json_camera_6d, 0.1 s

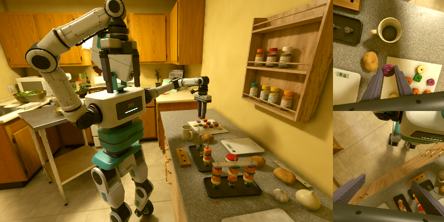R -163 -95 589, 2 94 33, 54 -29 79, 128. L 258 39 1108, 3 94 34, -49 -28 82, 32. Base. Camera 1487, -2 -94 -33
{"right": {"position": [-0.163, -0.095, 0.589], "rotation": [-0.841, -0.163, 0.516, 0.540, -0.292, 0.789], "gripper": 0.128}, "left": {"position": [0.258, 0.039, 1.108], "rotation": [-0.871, 0.190, -0.454, -0.491, -0.282, 0.824], "gripper": 0.032}, "base": [0.000, 0.000, 0.000]}

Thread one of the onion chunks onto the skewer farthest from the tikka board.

{"right": {"position": [-0.163, -0.095, 0.589], "rotation": [-0.841, -0.163, 0.515, 0.540, -0.293, 0.789], "gripper": 0.128}, "left": {"position": [0.253, 0.035, 1.057], "rotation": [-0.895, 0.175, -0.410, -0.445, -0.291, 0.847], "gripper": 0.029}, "base": [0.000, 0.000, 0.000]}
